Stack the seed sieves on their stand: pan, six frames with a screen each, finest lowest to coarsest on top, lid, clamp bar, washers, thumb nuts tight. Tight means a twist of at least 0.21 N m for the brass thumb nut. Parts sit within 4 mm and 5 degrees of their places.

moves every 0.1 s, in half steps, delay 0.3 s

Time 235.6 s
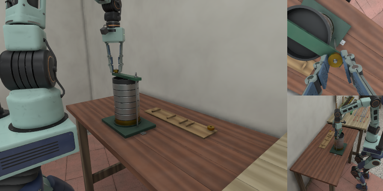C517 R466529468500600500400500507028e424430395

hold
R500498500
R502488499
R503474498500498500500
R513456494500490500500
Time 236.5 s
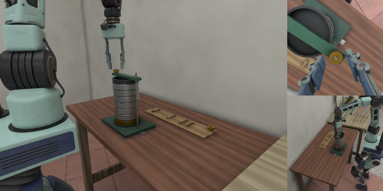C517 R466523467501600500400500502046e425429393

R550496483500462500500
R549504484500464500500
R548508482499464498500
R549512481499464498500
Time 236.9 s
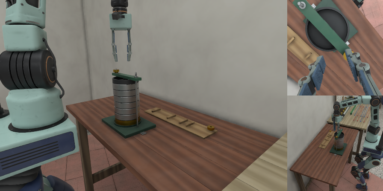C517 R476515464500600500402500479046e427429392

R549514481500464500500
R549518481500462500500
R549518481502462499500
R549520481501464497500
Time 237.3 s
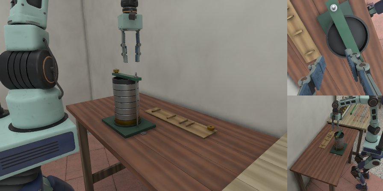C517 R487517460500600500412500453046e430430395

R549524481499464498500
R550526483499462498500
R550526483500462500500
R549528481500464500500
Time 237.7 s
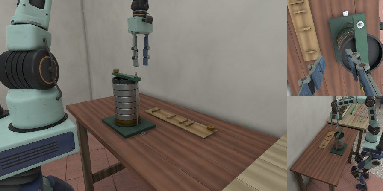C517 R498521456500600500429500430046e434431398

R549530481502464499500
R549532481501462497500
R549532481499464498500
R548532482500464500500
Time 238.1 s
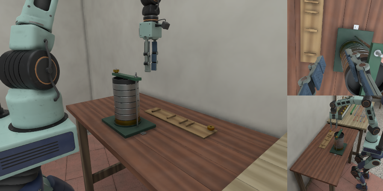C517 R509527452499600500451499413046e440434403

R548534482500464500500
R551534480501464497500
R550534483501464497500
R549532481500462500500
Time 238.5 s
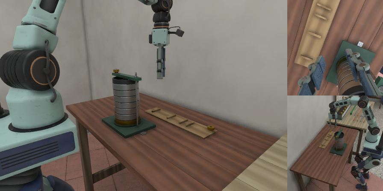C517 R520534448499600500478499402046e447437407

R549532481500462500500
R549534481502464499500
R549532481501464497500
R548532482499464498500
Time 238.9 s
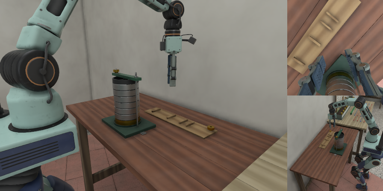C517 R531542444499600500507500400046e456442409

R548534482500464500500
R549534481502464499500
R549532481501464497500
R549532481499464498500
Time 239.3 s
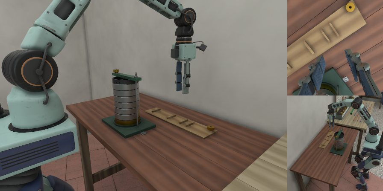C517 R542549440500600500534500406046e466447410

R550534483500464500500
R550534483502464499500
R551534480501464497500
R549534481499462498500
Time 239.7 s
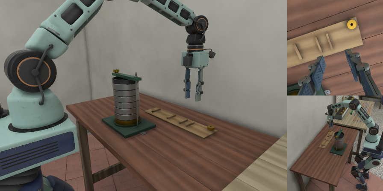C517 R553557436500600499559500419046e476454409

R548536482500464500500e539542495
R543550482502470499500
R535562488501476497500
R519552493499486498500
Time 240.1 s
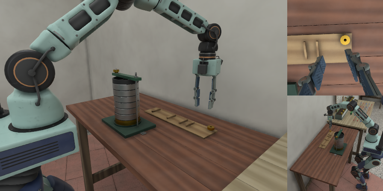C517 R564564432499600499580500440046e486462407

R506534499
R502514499
R500504500502500499500
R500500500
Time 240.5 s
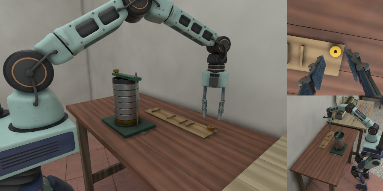C517 R571576430499600499589500455046e494472407

hold
R500502500500502500497
R498510501500508500500
R498522501500514500500
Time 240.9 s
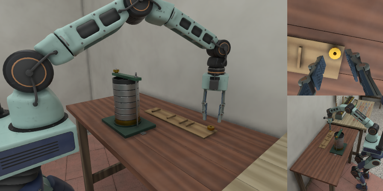C517 R572578429500600500590500456046e494472407

R498534501500518500500
R500540500500518500500
R500534500
R500522500
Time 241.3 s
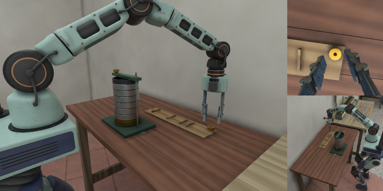C517 R571580430500600500587500450043e495473407

R500510500
hold
hold
hold
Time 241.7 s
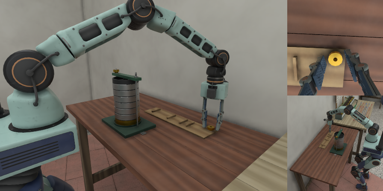C517 R571587430500600500583500444043e496477408

R500500500500500500460
R500500500500500500460
R500500500500500500460
hold
hold
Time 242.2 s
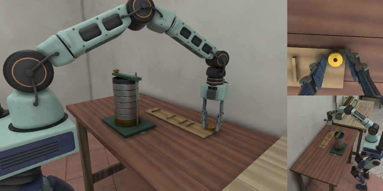C517 R571588430500600500583500444041e496477408

hold
R500494500
R500484500
R496466500500498500500
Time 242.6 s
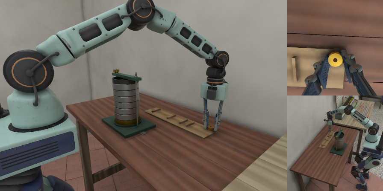C517 R571588430500600500583500444028e496477408

R491444501500494500500
R482434502500484500500
R471440502498472501500
R463450502498466501500
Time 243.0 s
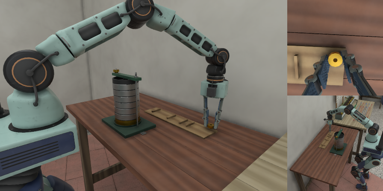C517 R571584430500600500583500444028e495474408

R462458503500464500500
R462462503500464500500
R461464501498464501500
R462464503499464503500
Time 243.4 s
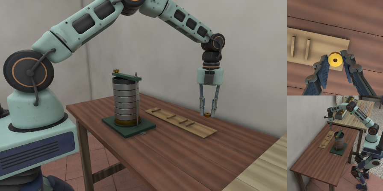C517 R565571430500600500592500460028e489464406

R462464503499464503500
R462464500498464501500
R461462501500464500500
R461462501500464500500
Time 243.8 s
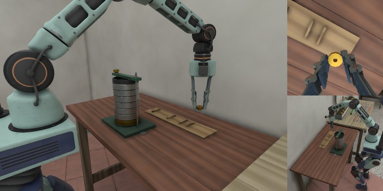C517 R557563430501600500599499487028e482454402

R462464503499464503500
R462464503499464503500
R462464503498464501500
R461464501500464500500
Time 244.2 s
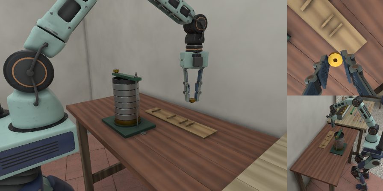C517 R548554430501600500599499515028e474447398

R462464503500464500500
R463464502498464501500
R463464502498466501500
R462464503501466502500
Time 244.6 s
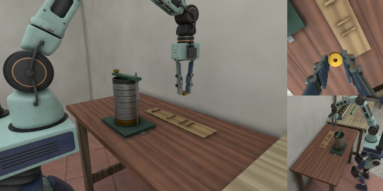C517 R539546431501600500591499543028e467440394

R461464501501464502500
R461464501498464501500
R462466503498464501500
R462468503498464501500
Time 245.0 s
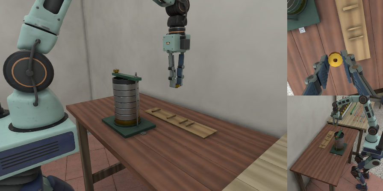C517 R531538431501600500576499565028e460436390

R462468500500464500500
R462468503501464502500
R462470503499464503500
R462472503498464501500
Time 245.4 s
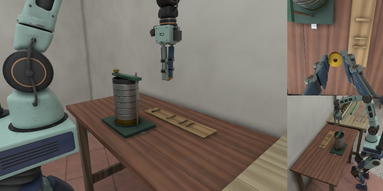C517 R523531431500600500554500584028e452432386

R462474503500464500500
R461476501500464500500
R462478503500464500500
R462480503498464501500
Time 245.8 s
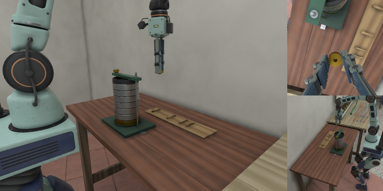C517 R514524432500600500529500596028e445429382

R462482503498464501500
R462486503501464502500
R462490503501464502500
R463494502498466501500
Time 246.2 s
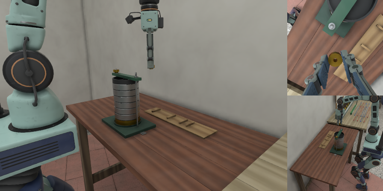C517 R505519432501600500501500600028e438427378

R461498501498464501500
R461504501500464500500
R462508503500464500500
R469512503500470500500
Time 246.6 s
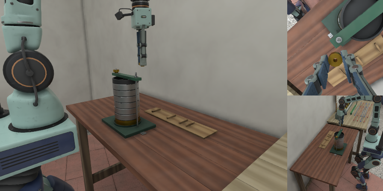C517 R497517432500600500474500596028e432427376

R478516502501478502500
R487516499499488503500
hold
R500502500500500500500
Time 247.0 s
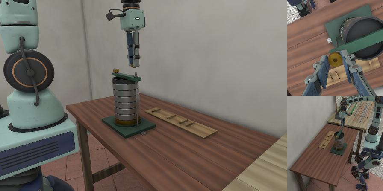C517 R489518433501600500449500586028e427426373

hold
hold
R505500504
R511500507
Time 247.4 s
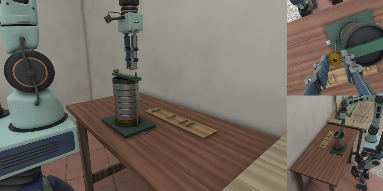C517 R487520433500600500445500583028e427426373

R514502508
R514502508
R509502506
R505504504
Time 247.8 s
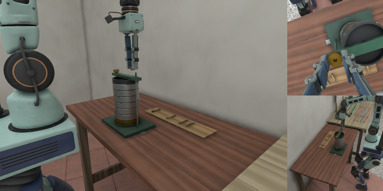C517 R488520433500600500445500584028e428426374

R503506501
R501506502
R500506500
R500506500
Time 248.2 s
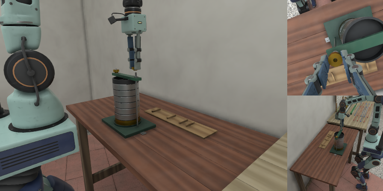C517 R490521435500600500445500584028e430426375

R500506500
R500508500
R500508500
R500508500
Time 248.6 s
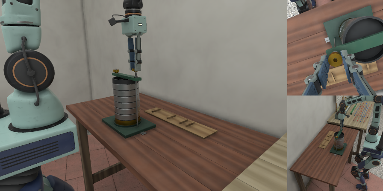C517 R491523435500600500445500584028e431426375

R500506500
hold
hold
hold
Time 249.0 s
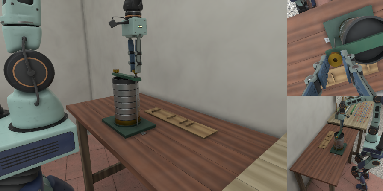C517 R491525435500600500445500584028e431427376

R500504500
R500510500
R500512500
R500510500500506500500
R500506500502544499500
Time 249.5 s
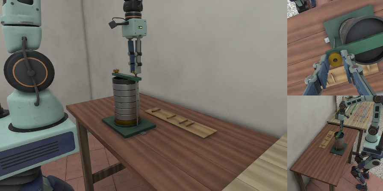C517 R491525435500600500445500584028e431427376

R498504501500586500500
R498504501500606500500
R500504500500610500500
R499504498501608502500
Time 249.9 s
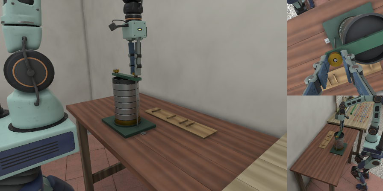C517 R491527435500600500457500590028e432427376

R499504498501608502500
R499504498500610500500
R499504498500610500500
R498504497503608501500
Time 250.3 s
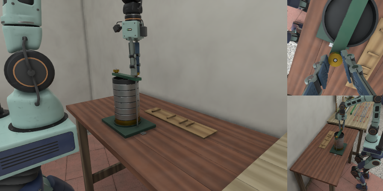C517 R491527435500600500535500594028e432427376

R498504497503608501500
R498504497500608500500
R498504497498608501500
R495504496501608502500
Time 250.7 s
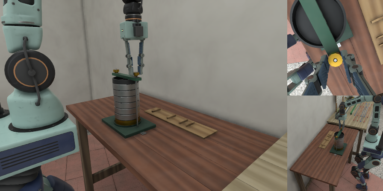C517 R491527435500600500593500537028e432427376

R495504496501608502500
R495504496499610503500
R495504496499608503500
R493504497501608502500
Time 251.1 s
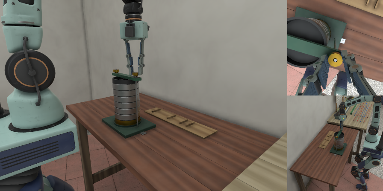C517 R491527435501600501591499458028e432427376

R493504497501608502500
R494504499502608503500
R494504499502608503500
R494504499501608502500
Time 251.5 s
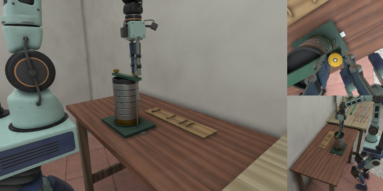C517 R491527435501600500530500405028e432427376

R493504500501608502500
R493504500501608502500
R494504501503610501500
R496504500503606501500
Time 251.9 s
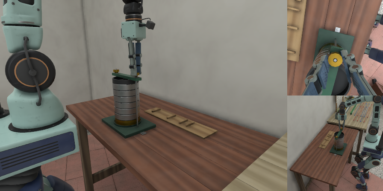C517 R491527435501600500450500413028e432427376

R496504500503606501500
R496504500501610502500
R497504502501600502500
R497504502501564502500
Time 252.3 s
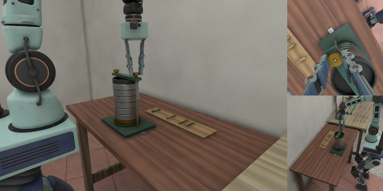C517 R491527435500600500403500477028e432427376

hold
hold
hold
R498504501500500500510
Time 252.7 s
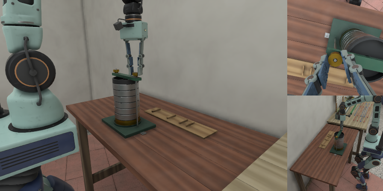C517 R491527435500600500410500543028e432427376

R498504501500500500509
hold
R500500500
R500500500501476502500
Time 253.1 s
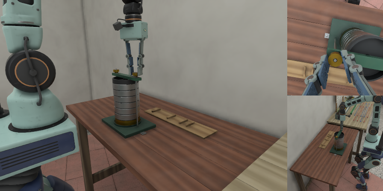C517 R491527435500600500410500544031e432427376

R500500500500432500500
R500500500500402500500
R498500501500394500500
R500500500500394500500
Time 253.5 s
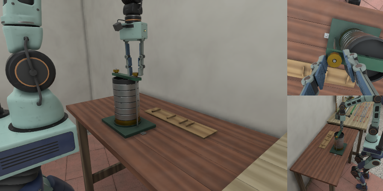C517 R491528435500600500407500538037e432427376

R500500500497394499500
R500500500497394499500
R500500500500392500500
R502500499500392500500
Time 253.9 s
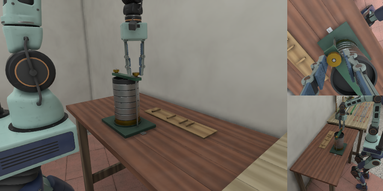C517 R491528435500600501408500462037e432427376

R500500500500392500500
R498500501498392501500
R500500500497392499500
R500500500500394500500
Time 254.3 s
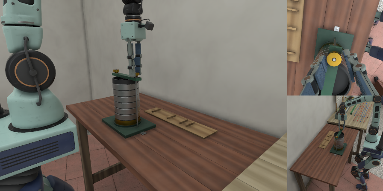C517 R491528435500600500465500406037e432427376

R500500500500394500500
R502500499500392500500
R500500500500394500500
R500500500499392498500
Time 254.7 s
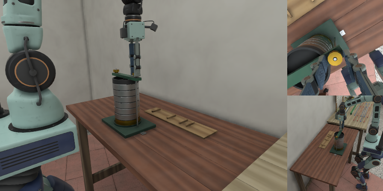C517 R490528435500600500545500411037e432427376

R500500500499394498500
R500500500497392499500
R500500500498392501500
R500500500500394500500
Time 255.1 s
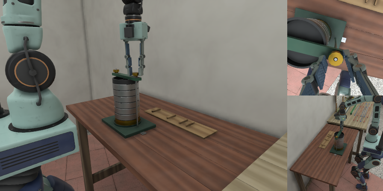C517 R491528435500600500596500472037e432427376

R500500500500394500500
R500500500499394498500
R500502500499394498500
R500500500498394501500
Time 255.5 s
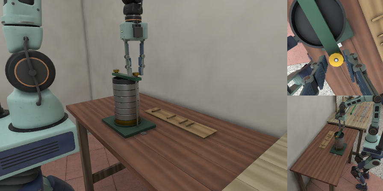C517 R491528435500600500585500552037e432427376

R500500500498394501500
R500500500500392500500
R500500500500394500500
R500500500500418500500
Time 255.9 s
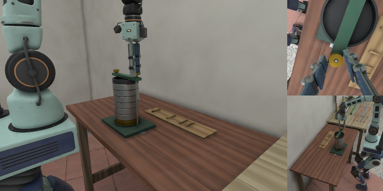C517 R491528435500600500521500598037e432427376

R500500500500462500500
hold
R500500500
hold
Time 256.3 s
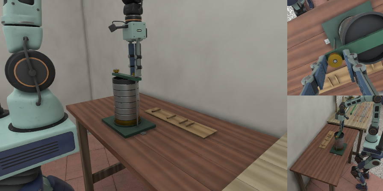C517 R491528435500600500449500586037e432427376

R500500500500500500463
hold
hold
hold
hold
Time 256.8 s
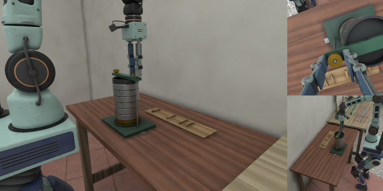C517 R491528435500600500445500583037e432427376

hold
R500500500500524500500
R500500500500568500500
R500500500500598500500
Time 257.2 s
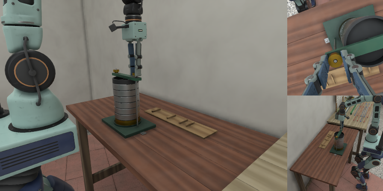C517 R491528435500600500445500583028e432427376

R500500500502606499500
R500500500502608499500
R500500500500608500500
R501500497500608500500
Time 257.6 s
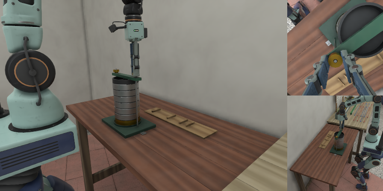C517 R491528435500600500485500599028e432427376

R501500497502608499500
R500500496502608499500
R500500496503608501500
R498500497501608502500
